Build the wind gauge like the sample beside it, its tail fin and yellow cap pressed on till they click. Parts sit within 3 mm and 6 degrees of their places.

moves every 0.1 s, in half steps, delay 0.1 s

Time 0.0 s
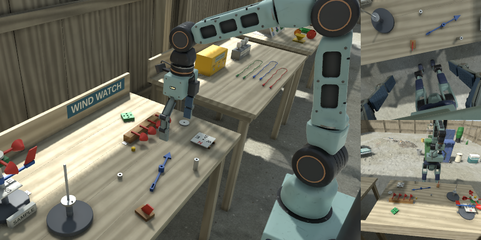C531 R513637460500600500546500589138e588536427

hold
B505499499
B517496496
B532492492
B544490489
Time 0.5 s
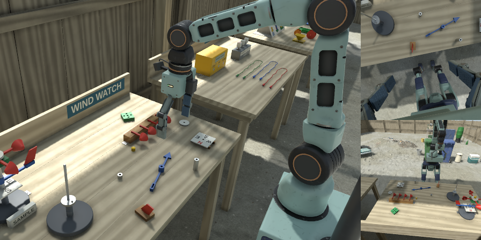C531 R510637464500600500546500589138e585536429

B550489488
B546489489
B537491490
B523495494
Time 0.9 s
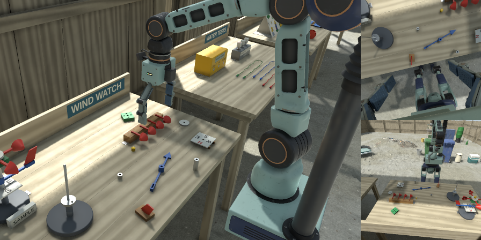C531 R495637482501600499549500587138e570536443

hold
hold
hold
hold
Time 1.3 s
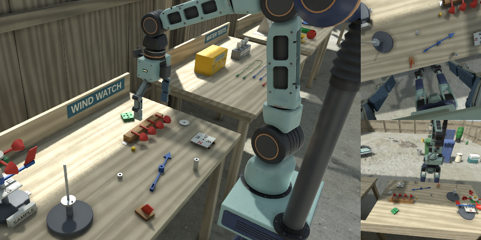C531 R493637484500600500550500587138e566536448

hold
hold
R507498510
R513498526
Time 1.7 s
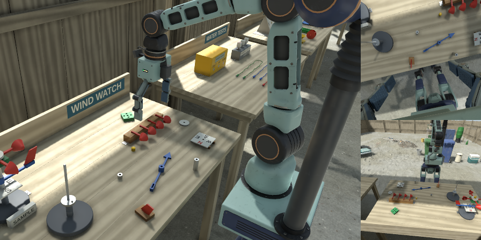C531 R493637485500600500550500587138e566536448

R526508550
R538524573
R547538592
R551548602500500500497
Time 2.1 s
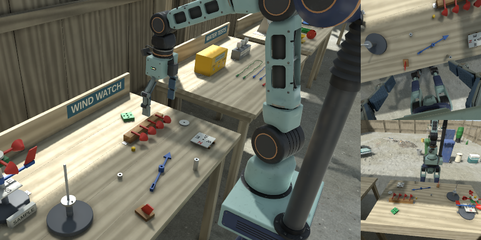C531 R499640497500600499550501587138e566536450

R554554605
R554558605503502500493
R552560604
R552560601503500500497
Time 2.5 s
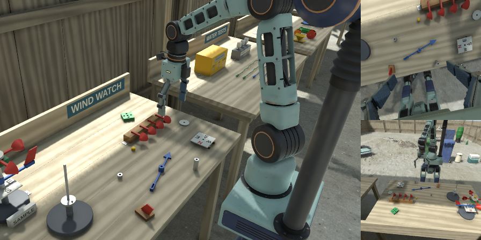C531 R511653521500600499550501586131e563539462

R551564599
R552568601
R547568598
R547570595
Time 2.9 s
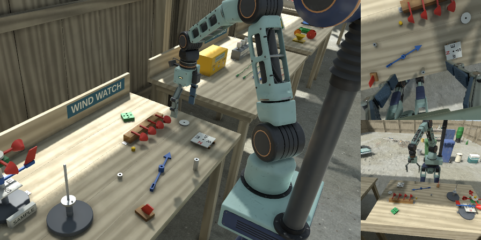C531 R522667543500600499550501586128e561547478

R546576593
R544580592e508564581
R543582587e513570577
R542586583503502500500
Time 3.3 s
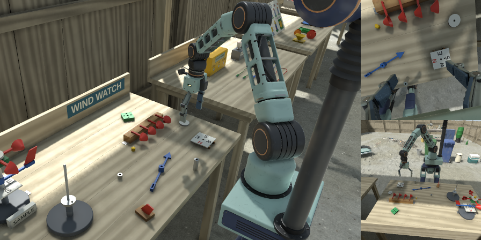C531 R533684563500600499550501586128e561560497

R535592576
R529594565
R523588547
R513574529
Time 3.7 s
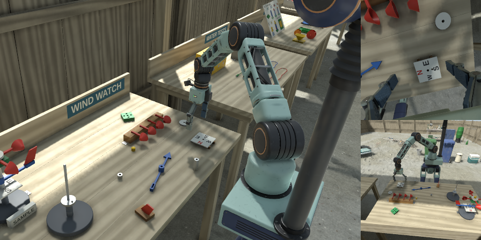C531 R541705579500600499551501586128e563579512

R503552516
R500532506
R500514500
hold
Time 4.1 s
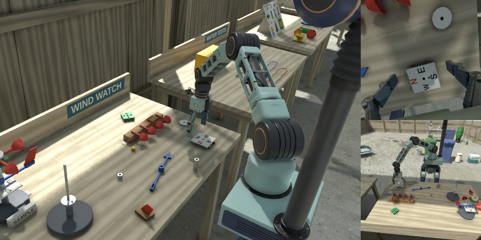C531 R542715582500600500551500586128e563589517

hold
hold
hold
R499510499500500500497
R499518499500498500481
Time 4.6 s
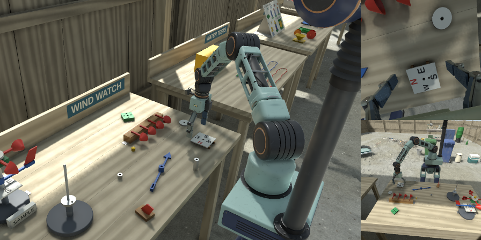C531 R542715581500600500551500586128e563588517

R499526499
R499526499500498500488
R500520500
R500512500
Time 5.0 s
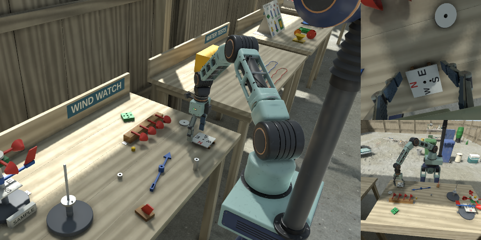C531 R542720581500600500550500587106e562592518

hold
R500502500
R500500500500500500472
hold
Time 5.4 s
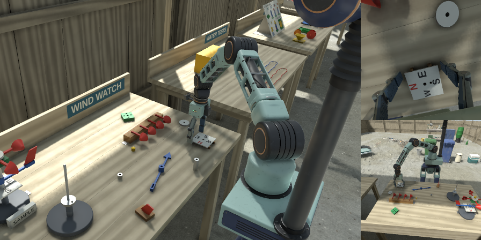C531 R542722581500600500550500587106e562593519

hold
hold
hold
hold
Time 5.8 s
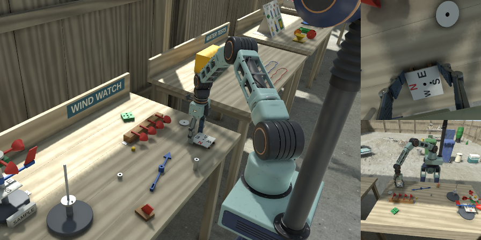C531 R542722581500600500550500587089e562593519

R500486500
R499470499
R491454487500498500500
R482444471500496500500
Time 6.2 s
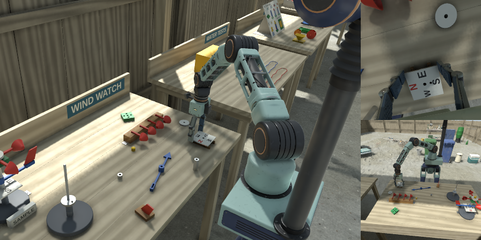C531 R541719581500600500550500587089e563590518

R466438447499490499500
R450434426499486499500
R441438413499482499500
R437444406497478500500
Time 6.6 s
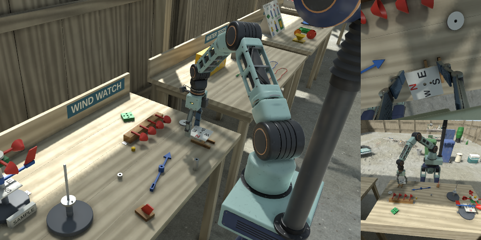C531 R534706570500600501544499590089e560576510

R438450403497476500500
R435452400497474500500
R435456400497472500500
R432458400497470500500
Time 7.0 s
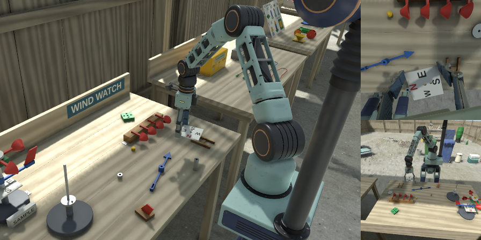C531 R521694549500600501527499596089e556562496

R433460401499468499500
R435462400500468500500
R434464398499468501500
R435466400497468500500
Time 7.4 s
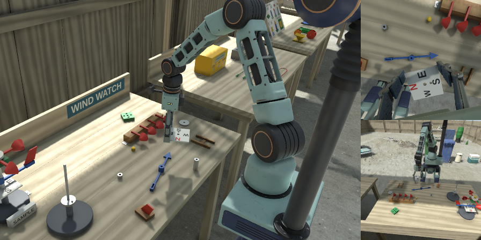C531 R506685526500600501503499600089e552552483

R435468400499466499500
R432466397500464500500
R432468397499466501500
R432470397497466500500
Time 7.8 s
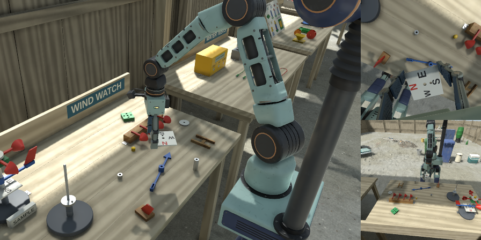C531 R490676501500600501473499596089e548547470

R432470397497466500500
R432472397500466500500
R432474400500468500500
R432474397499468501500
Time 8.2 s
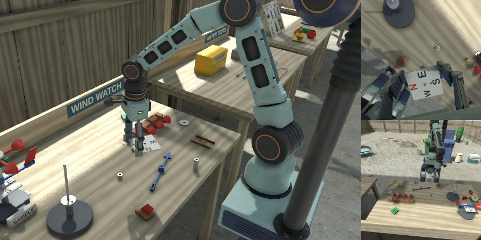C531 R475670478500600501449500586089e543547463

R431474396499468501500
R434476398500470500500
R431478396499470501500e455520486
R431480396499472501500
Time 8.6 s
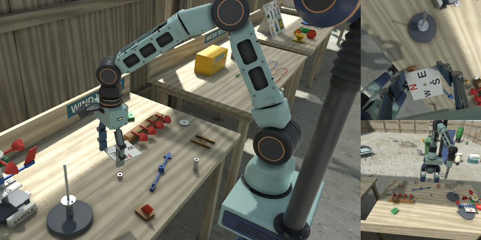C531 R462665458500600501432500574089e537548459

R431482396499474501500
R431484393499474501500
R434490398500478500500
R436494404500480500500
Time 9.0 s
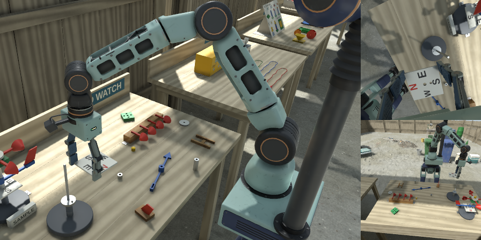C531 R447661435501600500419500558089e525555454

R447502419500486503500
R458506435500490503500
R475512460499494501500
R487516482499496501500
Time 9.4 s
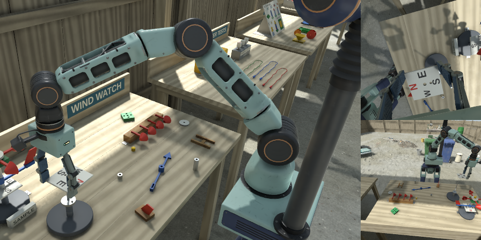C531 R436661416501600501412500548089e514564445

R495510494
hold
hold
hold
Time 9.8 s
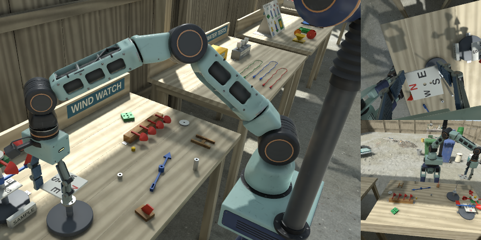C531 R434663413500600500411500546089e512566444

R496500517
R493500531
R488500543
R486500550
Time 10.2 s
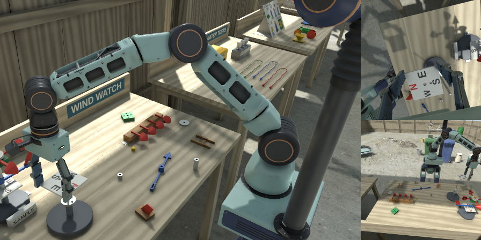C531 R433663417500600500411500546089e512566446

R484500554
R484500554
R484500552
R487502549
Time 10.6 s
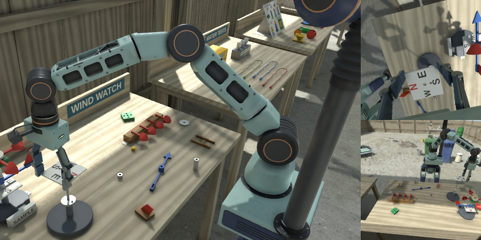C531 R429663428500600499411500546089e511568451

R491504538501500501500
R493504525
R493502519
R495504518
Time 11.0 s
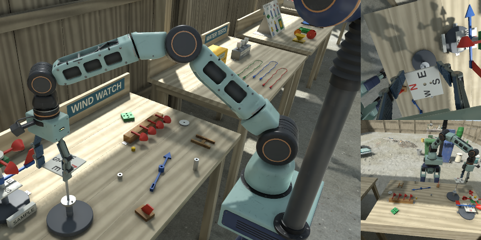C531 R427664437500600500411500546089e511570454

R496510514
R497516505
R499520501
R501518499
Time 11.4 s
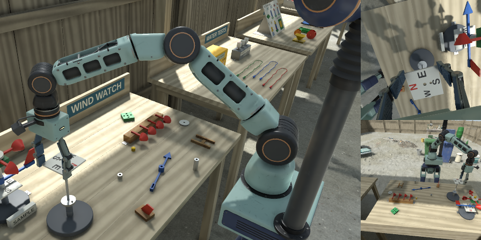C531 R426666440500600500411500546089e510571455

R501514499
hold
hold
hold
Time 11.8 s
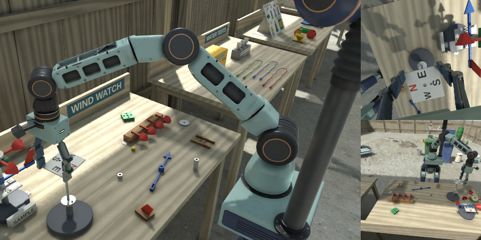C531 R426668440500600501411499546089e509572455

R500494500
R499478501
R497466503
R491466502
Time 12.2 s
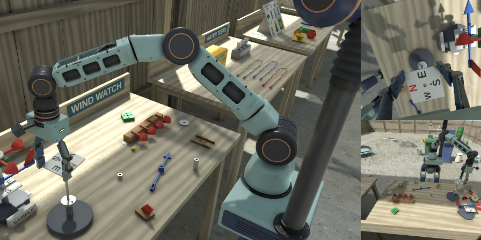C531 R426666440499600500411500546089e510571455

R472474511
R453486523
R446504530
R452514527
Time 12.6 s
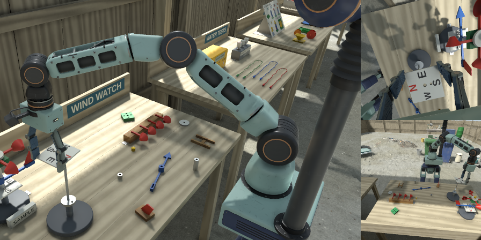C531 R420660442500600500411500546089e507575454

R468518515
R485516508
R494510503
hold
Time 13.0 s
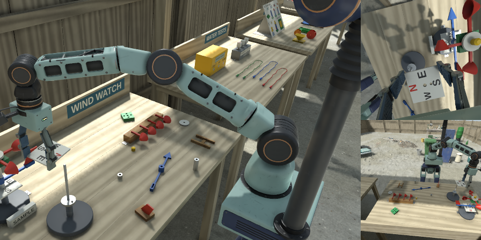C531 R413664446500600500411500546089e501586453

hold
hold
hold
R500490500
R501480499
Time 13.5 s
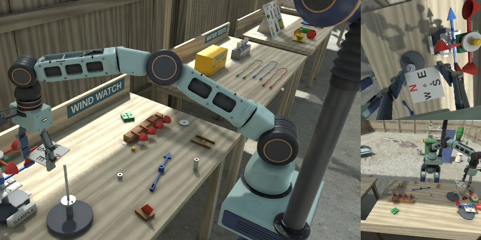C531 R413664446499600500411499546089e500586453

R501474499
R501480499
R504498499497500500500
R507518499496500501500
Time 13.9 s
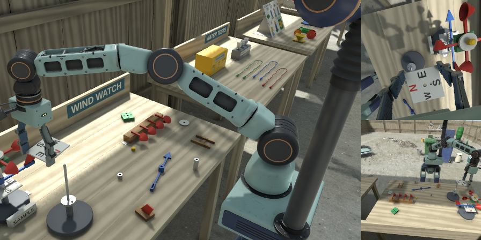C531 R413660446499600500411499546089e501585452

R506524500496500501500
R503518500
R500510500
hold
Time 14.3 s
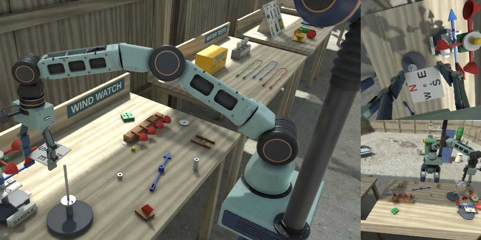C531 R414664446499600497411500546089e502583454

hold
hold
R512500495
R523500487
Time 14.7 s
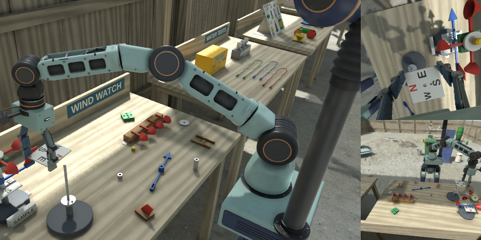C531 R414664446499600497411500546089e502584454

R534500481
R539500478
R539502481e528464513
R534502483e522474510
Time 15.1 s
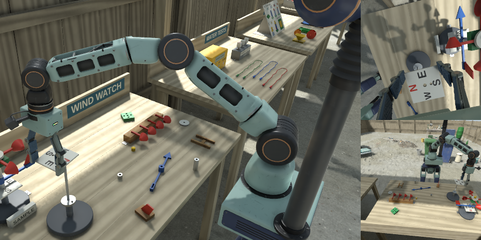C531 R422665442498600498411500546089e507575455

R523506487
R516508491
R509512495
R503518497
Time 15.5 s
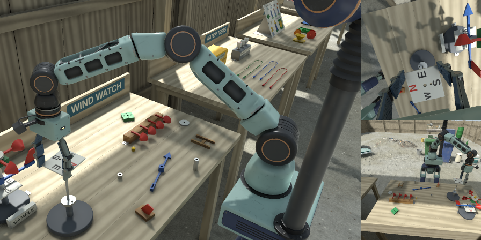C531 R426666439499600498411500546089e510571457

R500520500
R500516500
R500508500
hold
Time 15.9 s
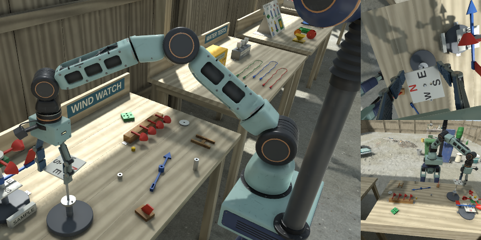C531 R427670439499600497411500546089e510572457

hold
R500512500
R500526500
R500546500
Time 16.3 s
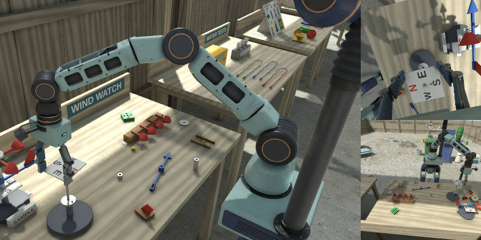C531 R427672439499600498411500546089e509573457

R500562500
R499568499
R500568500
R500568500
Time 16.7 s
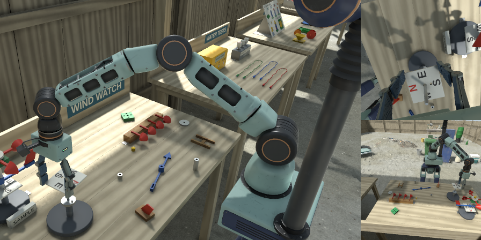C531 R427685439499600498411501546089e506577457

R499566501
R497560500
R500550500
R500534500
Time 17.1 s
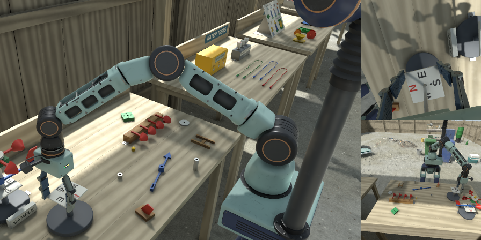C531 R427700439499600497411501546089e502586458

R500522500
R500516500
R500516500
R500514497499500501500
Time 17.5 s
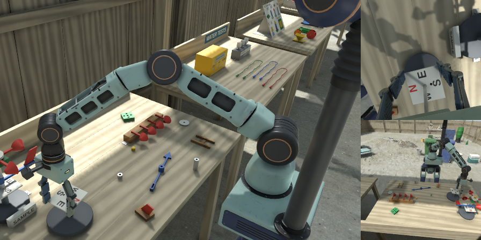C531 R427703439499600498412500547089e501587457

hold
hold
R500504497
R500498497
R502494496499496501500
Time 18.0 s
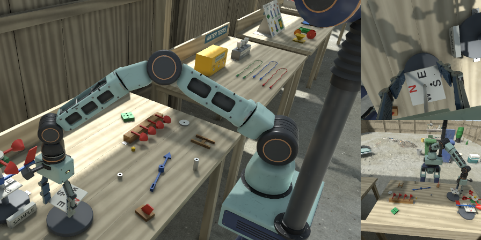C531 R427703439499600498412500547089e501587457

R502492496500490500500
R502496496501488501500
R502504496500490500500
R502510496
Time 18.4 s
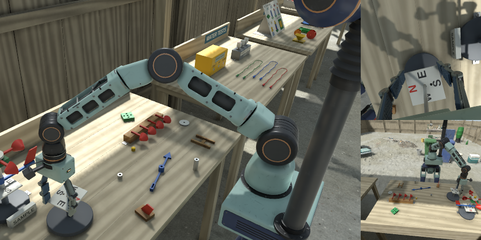C531 R427702439498600498409500541089e501586458

R500514497
hold
hold
R500504497
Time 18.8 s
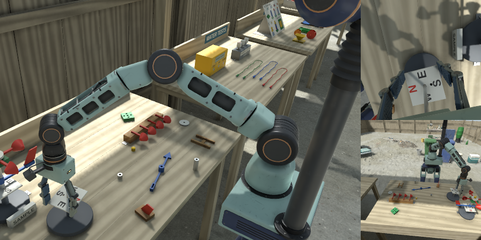C531 R427703439499600498408500540089e501587458

R499496499
R496492498499510501500
R493492501500520500500
R493498501500520500500
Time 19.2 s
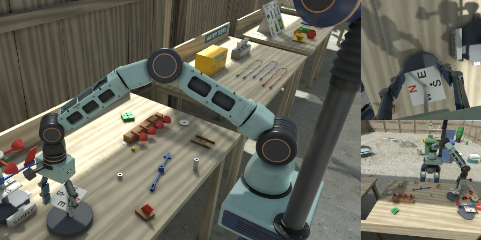C531 R427702439499600497410500544089e501587458

R493504501500518500500
R496510498500512500500
R499516499
R500518497
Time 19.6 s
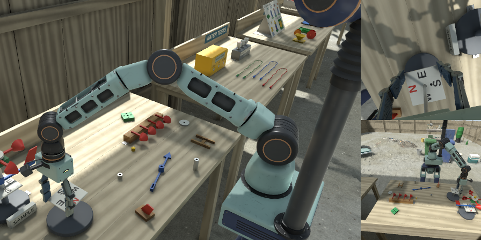C531 R426702440499600497415500553089e501587457

R500518497500500500500
hold
hold
R500510497
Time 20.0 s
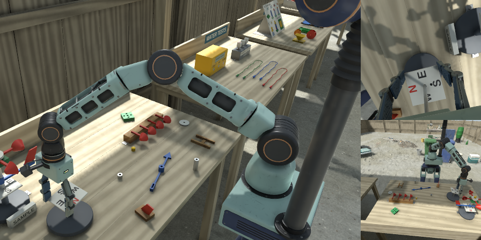C531 R426702440498600498416500554089e501587457

R500504497
R499500499499506499500
R496498498499512499500
R496500498500512500500
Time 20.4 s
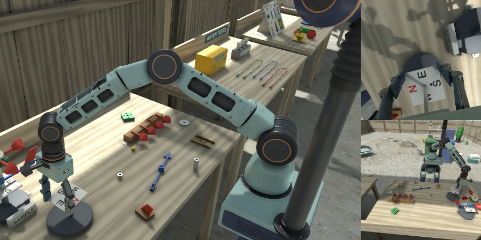C531 R426702440498600497417500555089e501587457

R496504498500510500500
R497510497500506500500
R497514497
hold
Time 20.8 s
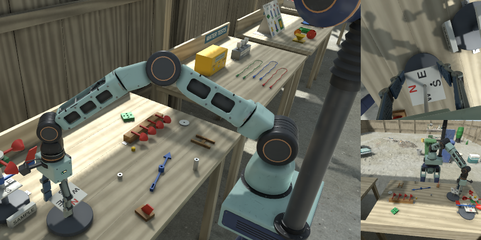C531 R425703440499600497421501561089e500588456

hold
R497502497
R499494499
R502490496501490501500
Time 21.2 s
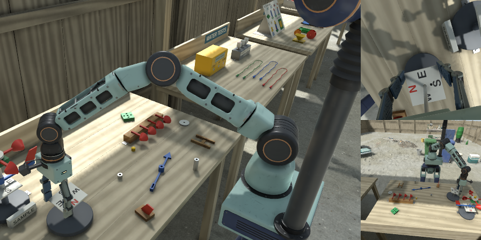C531 R425703440499600497421501561089e500588456

R503490495501482501500
R505496493500480500500
R503502495500482500500
R502508496500488500500
